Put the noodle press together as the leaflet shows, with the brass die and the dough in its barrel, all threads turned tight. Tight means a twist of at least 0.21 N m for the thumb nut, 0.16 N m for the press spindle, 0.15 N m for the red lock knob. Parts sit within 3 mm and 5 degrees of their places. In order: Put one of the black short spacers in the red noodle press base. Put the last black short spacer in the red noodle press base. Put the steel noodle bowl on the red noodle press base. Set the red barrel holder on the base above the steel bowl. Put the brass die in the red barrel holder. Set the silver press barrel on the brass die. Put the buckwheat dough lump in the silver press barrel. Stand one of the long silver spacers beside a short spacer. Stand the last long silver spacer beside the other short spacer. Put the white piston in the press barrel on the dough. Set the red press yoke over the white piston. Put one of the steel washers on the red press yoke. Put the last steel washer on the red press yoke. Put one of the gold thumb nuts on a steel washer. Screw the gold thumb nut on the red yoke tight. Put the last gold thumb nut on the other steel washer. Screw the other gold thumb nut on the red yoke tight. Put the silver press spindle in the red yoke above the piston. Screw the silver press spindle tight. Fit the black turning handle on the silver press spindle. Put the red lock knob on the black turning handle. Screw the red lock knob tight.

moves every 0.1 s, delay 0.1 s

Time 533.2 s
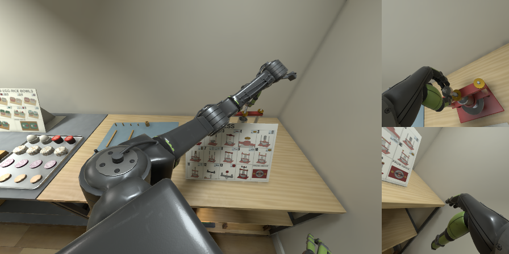C543 R587644253545582535564443551096t515488623i521606624m504606625r487607622l472604602e589606161 L576589395499600500504500400022t515471624i523434625m506433625r490459562l479461556e516571335 E551543

L497499500500553500500i499508498r500500497l501499498
L498499500500556500500t501485496l501499498
L499498499500556500500t499485496r500500497l501499498
L499498499500551499500r500499497l500500498
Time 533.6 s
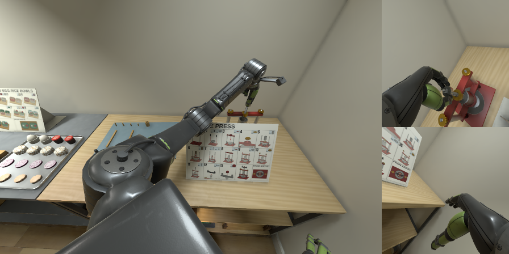C543 R588644253545582535564443551096t515488623i521606624m504606625r487607622l472604602e590606160 L577589395498600501430500428021t517471624i523434625m506435625r490459559l479460554e505577341 E551543

L499498499500537499500
L500498499500524499500t495485496l500499498
L500498499500518499500
L500498499500514499500t492485495r499499499l500499499
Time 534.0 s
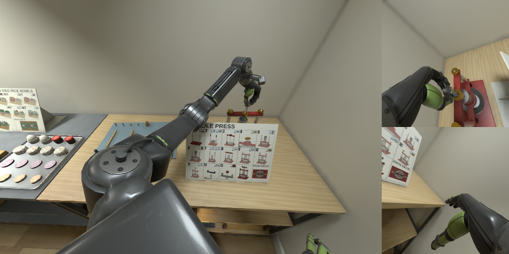C543 R588644253545582535564443551096t515488623i521606624m504606625r487607622l472604602e590606160 L577589395500600501407500464020t521470624i523434625m506436625r490459557l479459551e503573342 E551543

hold
L499498499500502500500t490485495r500499499
hold
hold
L499498499500492500500t493490497i500504499m500504499
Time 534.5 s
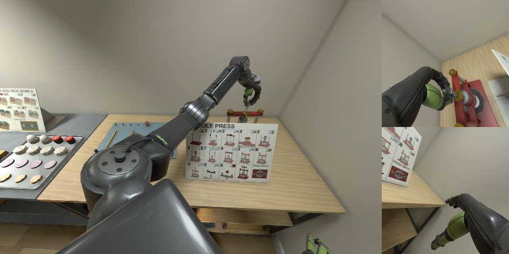C543 R588644253545582535564443551096t515488623i521606624m504606625r487607622l472604602e590606161 L577589395500600501405500470020t520471624i523435625m506435625r490457556l478458551e503572343 E551543

L499499499500483500500t498498500i500501500m500501500
L499499499500475500500t501501500i500498500m500499500
L499499499500466500500t502503500i500496500m500497500
L499500499500456501500t502503500i500495500m500497500
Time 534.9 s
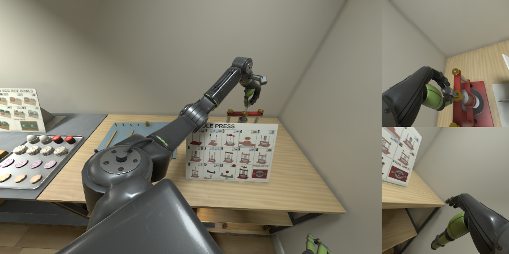C543 R588644253545582535564443551096t515488623i521606624m504606625r487607622l472604602e590606161 L577589395500600501418500443024t519473625i523434625m506433625r490457556l478458551e503577341 E551543

L500500498500449501500
L500499498500446500500t498502500m500498500r500501504l500500502
L500498498500449500500t497502500l500501503
L500498498501468501500t496502500r500503504l501502506
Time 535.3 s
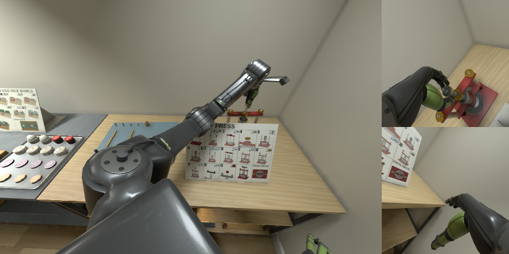C543 R588644253545582535564443551096t515488623i521606624m504606625r487607622l472604602e590606161 L577589395500600500480500402031t519476625i523430625m506430625r490458558l478459552e513574336 E551543

L499498499501488501500r500501505
Ll500500503
Lt499500500r500499503l500500502
L499500499r500500502l500500502
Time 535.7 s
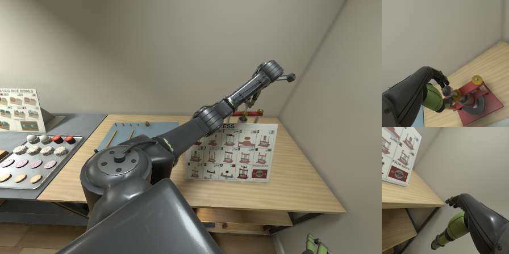C543 R588644253545582535564443551096t515488623i521606624m504606625r487607622l472604602e590606161 L576589395499600501499501400032t516477625i523430625m506430625r490460563l479460557e515573335 E551543

L500500499r500500502
L500500500
Ll500501501
hold
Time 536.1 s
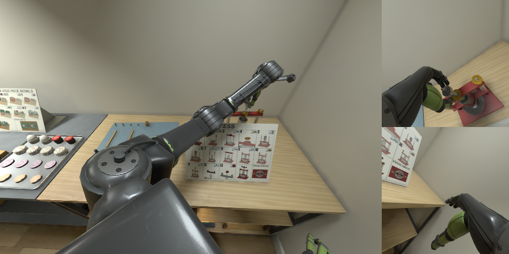C543 R588644253545582535564443551096t515488623i521606624m504606625r487607622l472604602e590606161 L577589395499600500499500400032t515477625i523430625m506430625r490460566l479460559e515573335 E551543

L499499499t500494500i500504500m500505500
hold
Lt500495500i500504500m500505500
Lt499500500i500504500m501500500
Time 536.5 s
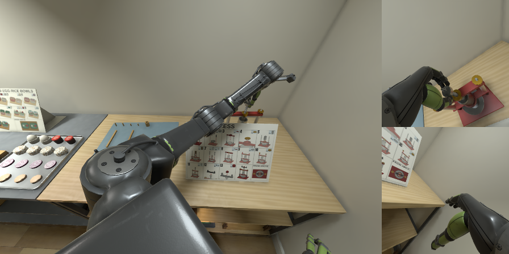C543 R588644253545582535564443551096t515488623i521606624m504606625r487607622l472604602e590606161 L577589395499600500499500400025t515474625i524435626m507433626r490460566l478461560e515573335 E551543

Li500505500
Lt500493498i500502499m500504498
Lt502482495i499506498m499509497r500500498l501499498
Lt502478493i499508497m499511496r500500497
L499498499500502500500l501500497
L499498499500512500500i499509498r500500497l501500497
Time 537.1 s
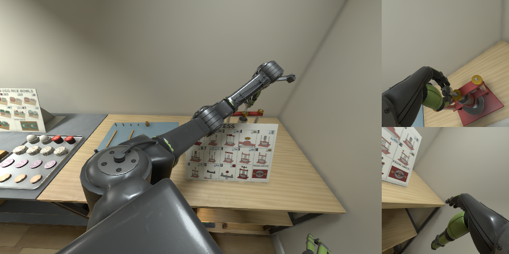C543 R588644253545582535564443551096t515488623i521606624m504606625r487607622l472604602e590606161 L577590395499600500498500400021t515471624i524435625m506434625r490459563l479461558e515573335 E551543

L499498499500522500500m500511496r500500497
L499498499500527500500t501478493i498510497l500500498
L500498499500528499500t499476492i498512496m500511496r499500497l500500498
L500498499500528499500t497473490i498514495m500512495l500500498
